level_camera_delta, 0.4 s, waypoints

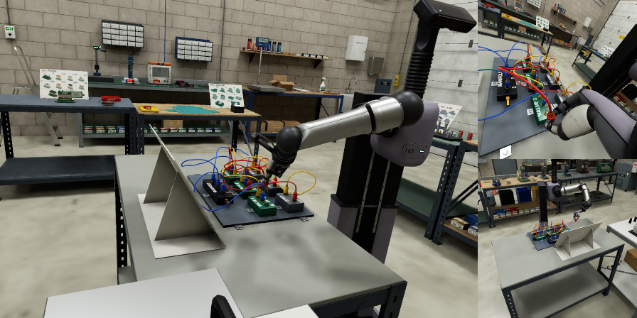R 112 336 941, -38 90 20, 47 1 88, 3, tips 13 28 104, 13 50 105, 6 38 53, -8 36 47. Base. Camera 503, 2 29 96, 100 -8 0

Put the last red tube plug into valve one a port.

R523540577517490535497t501513495i502487495m500500500r500500500 B500500500
